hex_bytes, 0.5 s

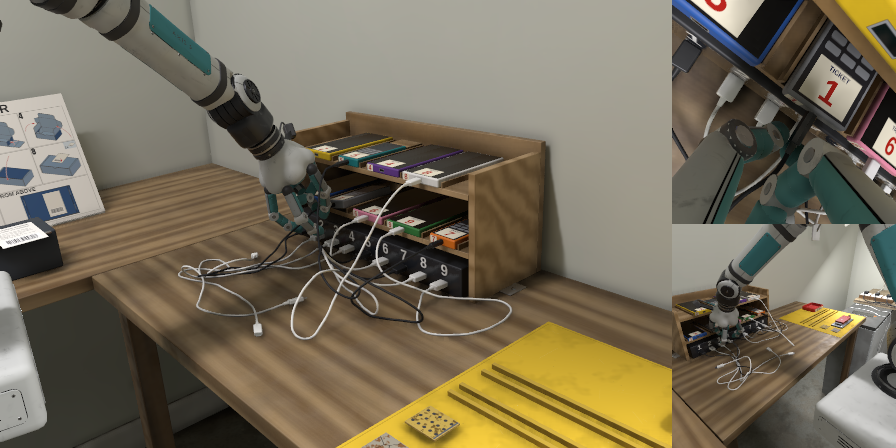R -56 375 1103, 47 84 26, 43 4 -90, 27, tips 0 -8 147, -20 7 93, 0 9 146, -29 39 146, -46 -15 147. Base. Camera 459, -2 34 94, 100 7 0

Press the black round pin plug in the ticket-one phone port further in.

7F080282D800800800CCC8008097F180080080088B7CE80D800800800800800800800800800
